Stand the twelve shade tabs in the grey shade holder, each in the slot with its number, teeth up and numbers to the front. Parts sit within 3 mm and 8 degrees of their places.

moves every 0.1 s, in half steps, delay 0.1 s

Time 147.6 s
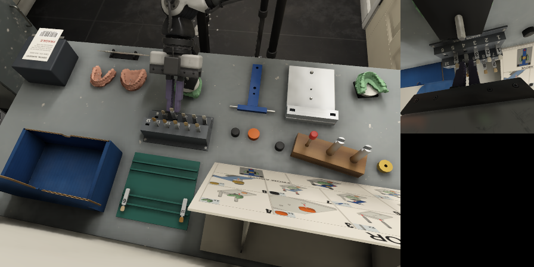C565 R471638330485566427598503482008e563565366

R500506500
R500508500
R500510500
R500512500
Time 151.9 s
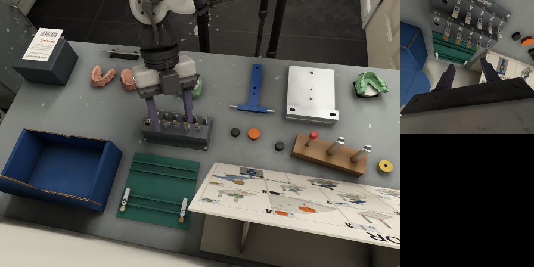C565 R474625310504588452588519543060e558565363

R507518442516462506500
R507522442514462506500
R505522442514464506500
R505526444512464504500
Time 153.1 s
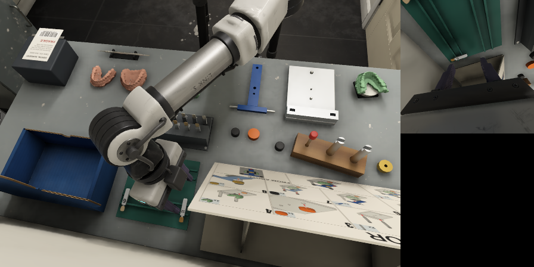C565 R478641278525596491529502596060e519579354

R504524470504476496500
R502522480502488498500
R504514488
hold
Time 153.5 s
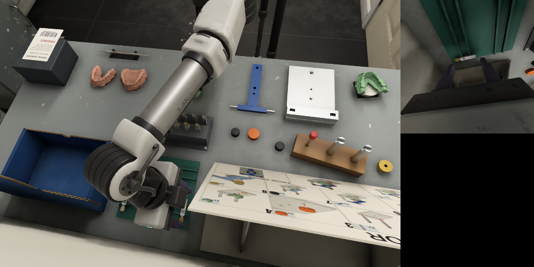C565 R478646274528596496518498598060e504584356

R500502498
R500500498
hold
hold
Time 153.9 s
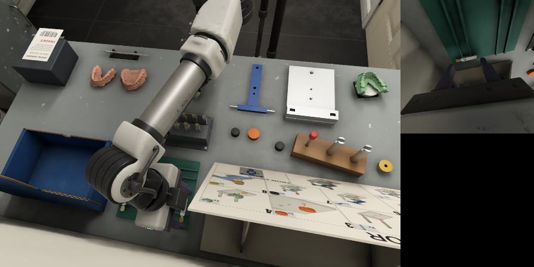C565 R478646273528596496519499598060e504584356

hold
R502504500500500498500
R502510498
R502516498
R500516498
R500514500
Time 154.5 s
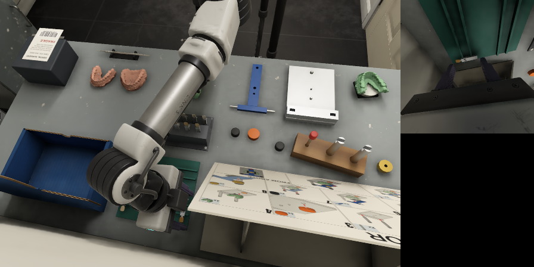C565 R479648273529596496519499598060e502585356

R500510500
hold
hold
R500500500
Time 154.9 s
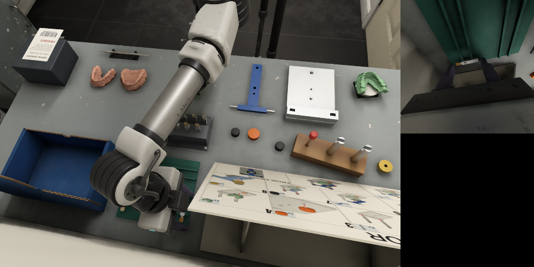C565 R479650273529596496519499598060e502586356

hold
hold
R500500500498500500486
hold
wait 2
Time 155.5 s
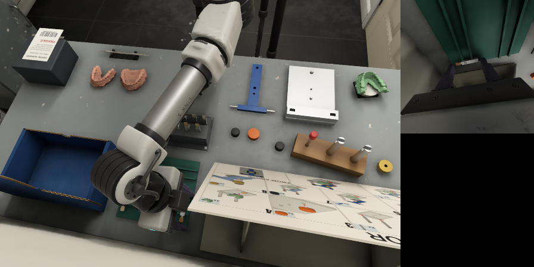C565 R479650273529596495519500598050e504586356

hold
hold
R500500500502500500495
hold
hold
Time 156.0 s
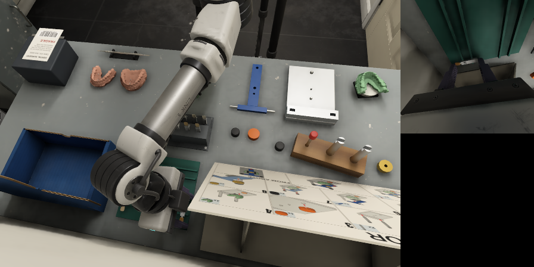C565 R479650273529596496519499598050e502586356

hold
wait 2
R500490502
R496478506
R482464522500504500500
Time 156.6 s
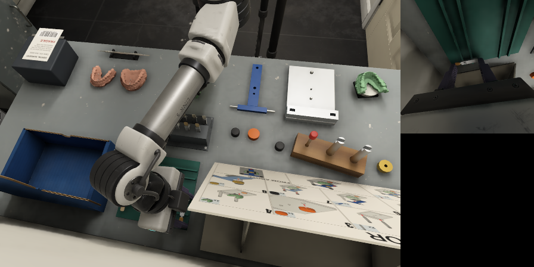C565 R479649273529596496519499598050e504585356

R465458545500506500500
R451456565500508500500
R443460577500510500500
R441466585502510500500
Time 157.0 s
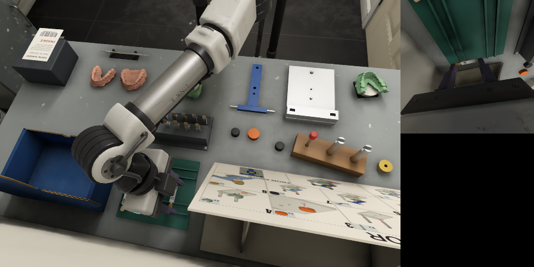C565 R471640283529596494523499597050e515578354

R439472589502510500500
R441480593502508500500e516492500
R443490595502508500500
R447500597502508500500
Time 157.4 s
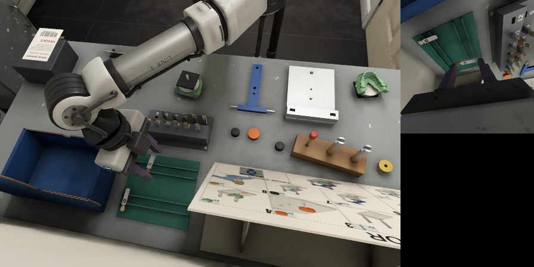C565 R460635300528596492529499596050e519575354

R449506599502510500500
R456516601500510500500e500482502
R462524601500510500500e498482502
R471536598502510500500e498498500
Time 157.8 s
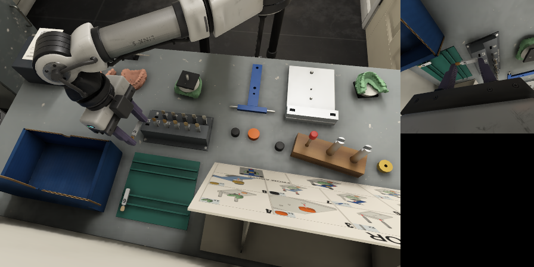C565 R450636320528595490536500593050e519573354

R479546594502510500500e500516498
R491554582502508500500
R499552568500508500500
R503544546
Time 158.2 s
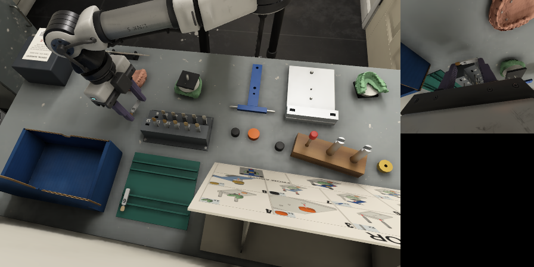C565 R447645338527595488542499591050e520576354

R504532526
R502518510502500500500
R502508502
hold
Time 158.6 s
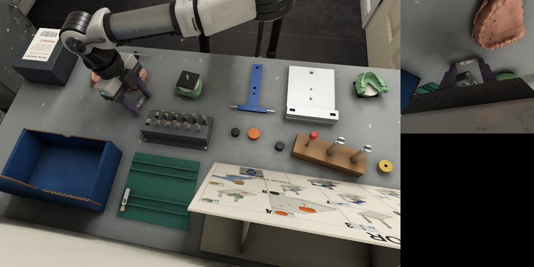C565 R448651343527596488543499590050e521579354

R500502498
hold
hold
hold
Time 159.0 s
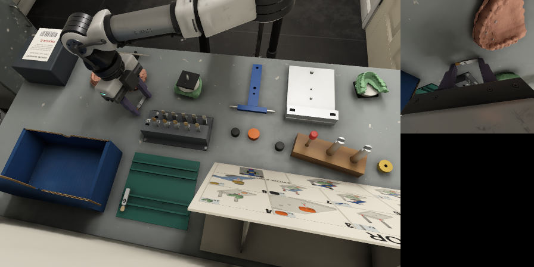C565 R448651343527596488543499590050e520579354

R500498500500500500510
hold
hold
hold
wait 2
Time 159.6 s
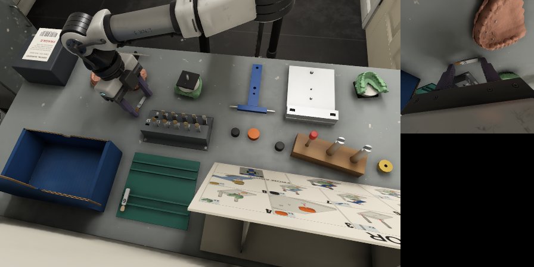C565 R448651343527596488543499590060e521579354

R500498500
R500494500
R500488500
R500482500
R500484502
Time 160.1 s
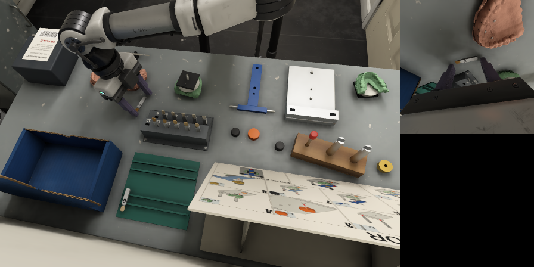C565 R448649343527596488544499590060e521577354

hold
hold
hold
R500494500500502500460
R500486500504506500460
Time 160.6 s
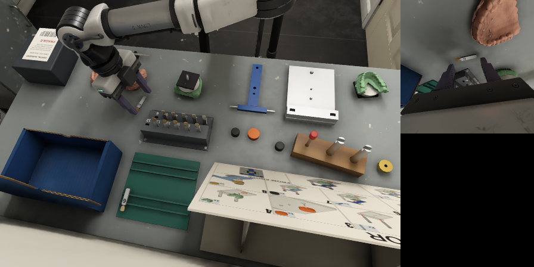C565 R448648343527596488544499590060e521577354

R500486500510514498460
R500490500518522496500
R498494502522528496462
R498494502524530498500
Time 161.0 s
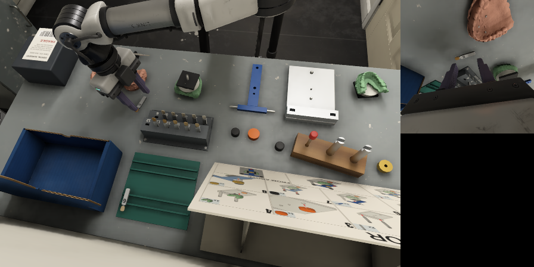C565 R448645343528596493553491584032e520576354

R498496502526530498500
R498496502526530500500
R496496502524530500500e490498500
R498494502524530502500e492482502
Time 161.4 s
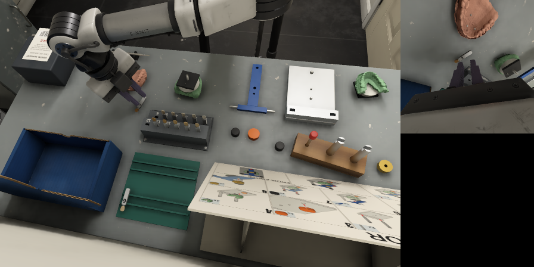C565 R447645344528596504569477568015e519578354

R498494500524530502500
R498496500524530504500
R496496500524530504500
R498496500526530504500e486500500
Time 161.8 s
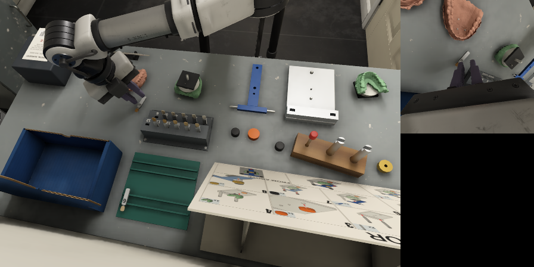C565 R447643343528595514582468548015e518577354

R498496500526530506500e488486502
R496496498524530508500
R496498498524530508500
R498498498524530508500e486506500
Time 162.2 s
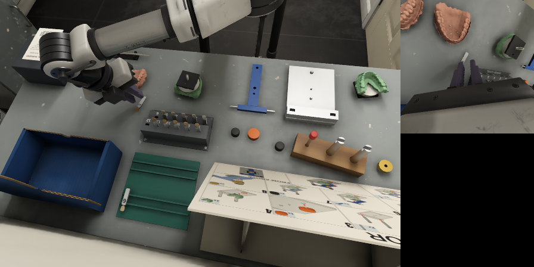C565 R446643343528593525591466523015e515577354

R498500498524528510500e490494502
R498500500524528512500
R498500500524528512500e484502500
R498502498526528512500e482500502
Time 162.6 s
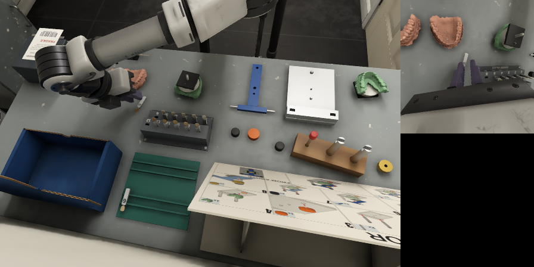C565 R446643343528589535596470499015e512577354

R498502496524528514500
R498504498524528514500e484506502
R500506498524528516500e484502502
R500506498524526516500
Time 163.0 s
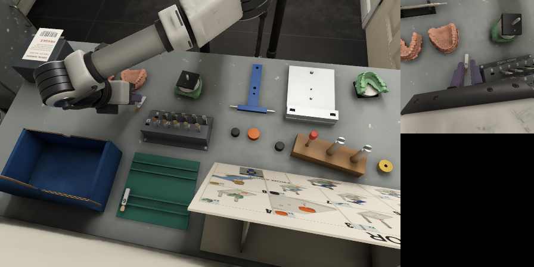C565 R445643343528585545595481476015e509577355

R500508498522524516500
R498510498520524516500
R500512498516518512500
R500514500510510506500
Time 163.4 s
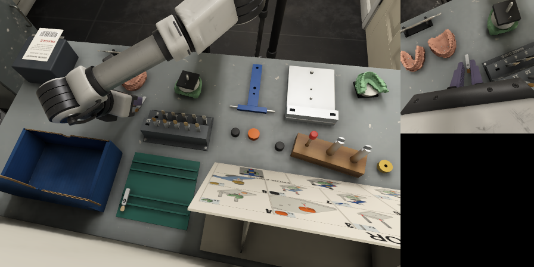C565 R445645342527580553591497459015e507582355

R500510500
R500506500
hold
R500502500
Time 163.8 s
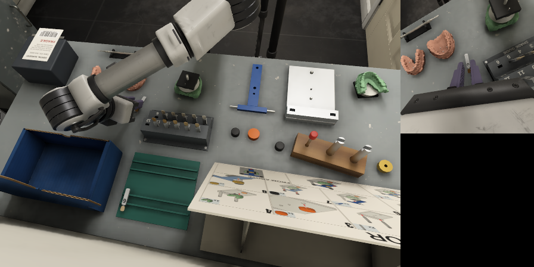C565 R445647342527579555590500456015e506583355

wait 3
R502504502
R502508504
R502514504
R502516502
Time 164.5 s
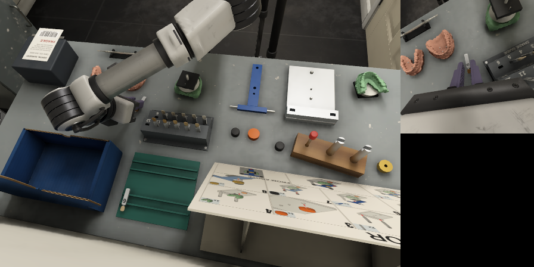C565 R445648343527579555590499457015e506584355

R502514500
R500510500
hold
hold
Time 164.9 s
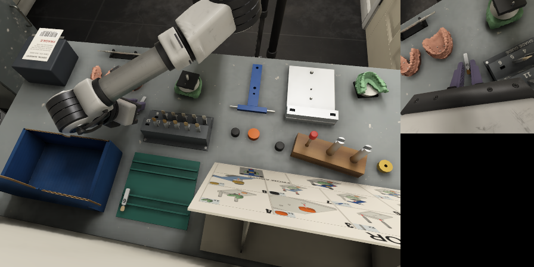C565 R446650343527579555590499457015e506585355

hold
R500500500500500500485
hold
hold
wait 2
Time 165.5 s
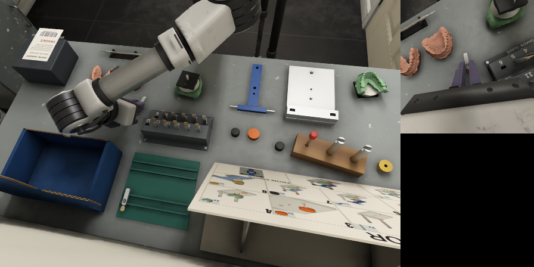C565 R446651343527579555590499457008e506585355

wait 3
R500486500
R500474500496500502500
R502464498486500502500
R506466496474498504500
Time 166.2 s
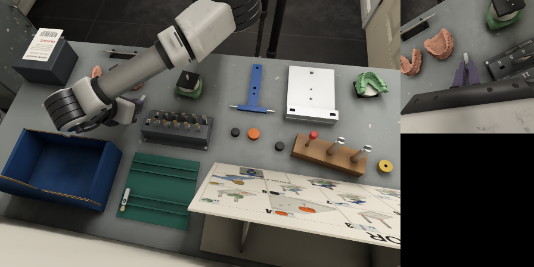C565 R446647343526580553590499457008e508582355

R506470492464496507500
R506474490460496509500
R506476488460496509500
R508478486460496509500
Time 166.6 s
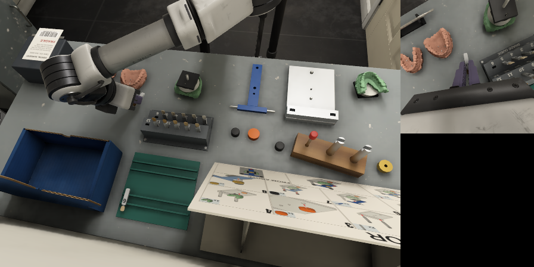C565 R447641341522592532591493459008e518572355

R510478484460496509500
R510478482460496509500e540446511
R510478482462496511500
R510480480462494511500
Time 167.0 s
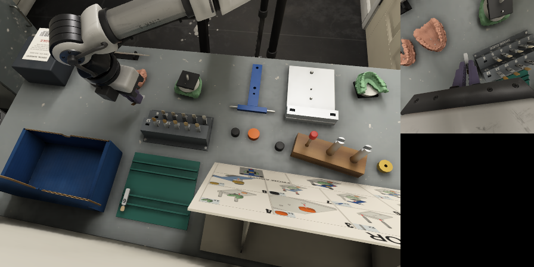C565 R449637338515599506593488465008e527561357

R510482478460494513500
R512484478460496513500e540476511
R512484480462496513500e544494507
R512486478462496513500e538496507
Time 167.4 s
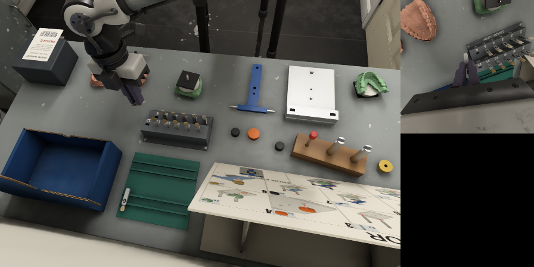C565 R451634334507598480595487472008e535556359

R510488478462496515500e536498507
R510488478460496515500e538512503
R510490480462496515500e534516501
R510494480462496515500e528512502
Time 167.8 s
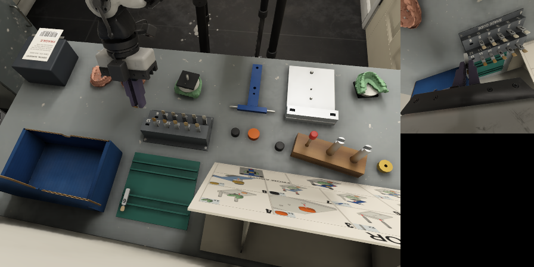C565 R452631329498589455597491478008e542558360

R508496480462498517500e522500506
R508498482462498517500e520504504
R508498484462498517500
R506502486464498517500
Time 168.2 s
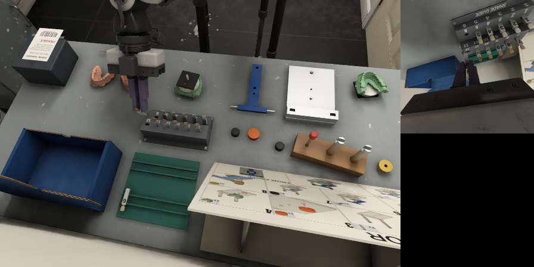C565 R454630326490574433598496481008e546559360

R504506488474498512500
R502508492484500508500
R500506496492500504500
R502506500
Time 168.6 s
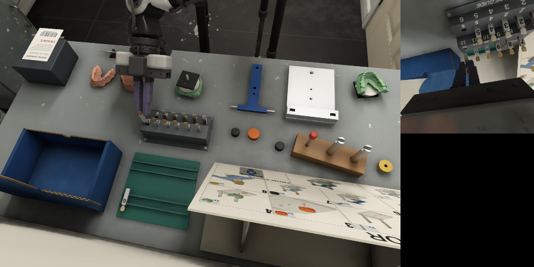C565 R455631324485561422598501482008e547562360

R500502500
hold
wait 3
R500504500
R500506500
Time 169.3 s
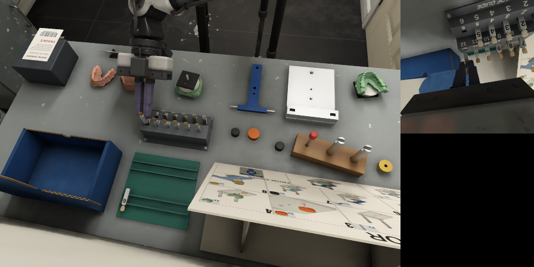C565 R455631324485561422598502483008e547562360

R500508500
R502508500
R502510500
R500510500
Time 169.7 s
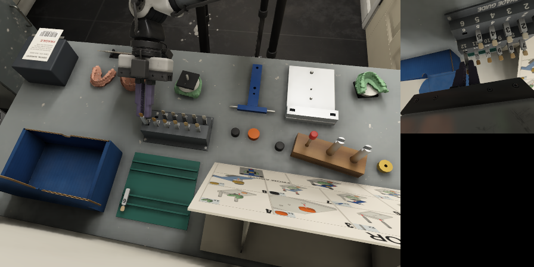C565 R455633324485561422598502483008e547563359

R500512500
R500514500
R500514500
R500512500
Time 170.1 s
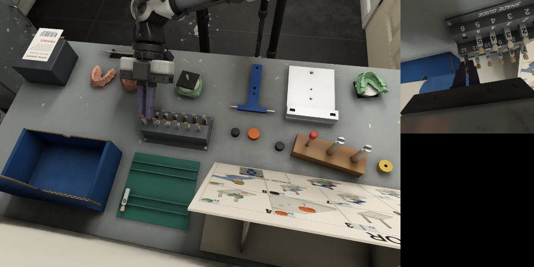C565 R455636324485561422598502483008e546565359

hold
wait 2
R500500500500500500510
R500500500500500500507
hold
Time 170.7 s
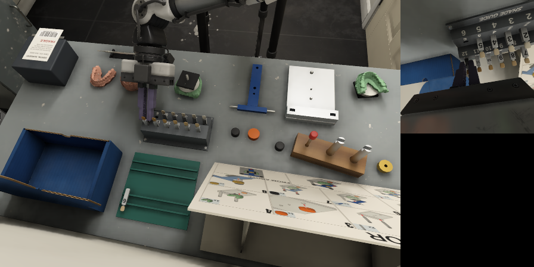C565 R455637324485561422598502483008e546565359

hold
hold
R500492508
R502480514502500498500
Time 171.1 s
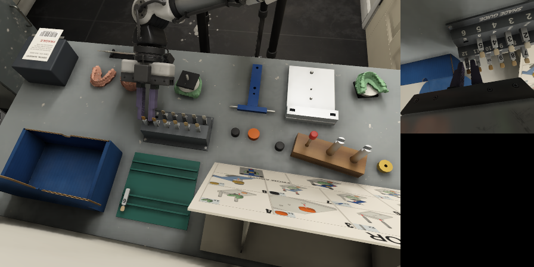C565 R455637324485561422598502483015e546565359

R500458508512500496500
R498440490522500496500
R489438462530500494500
R483452438536500493500
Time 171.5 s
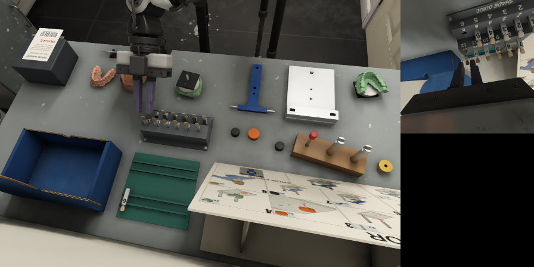C565 R455628324487568428598501483015e548557362

R477480416538500493500e478504492
R475508404536500493500e462530481
R475536402534502493500
R477550406530502494500
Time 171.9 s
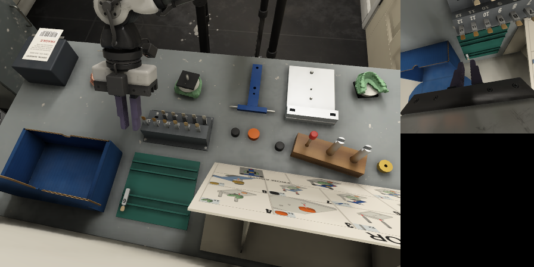C565 R450625307491585448598500483015e540561359

R479560410530500494500
R479564414528500494500
R481564424530500494500
R485560436528500496500
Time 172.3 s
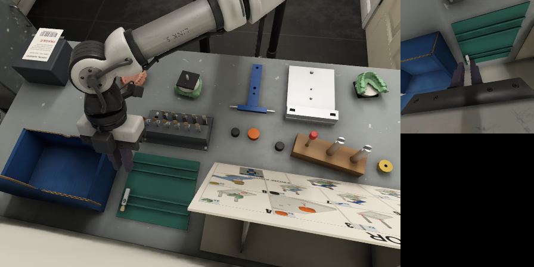C565 R446637289494594467598500482015e524573354

R491546458520500496500
R496534476
R498520492502500498500
hold
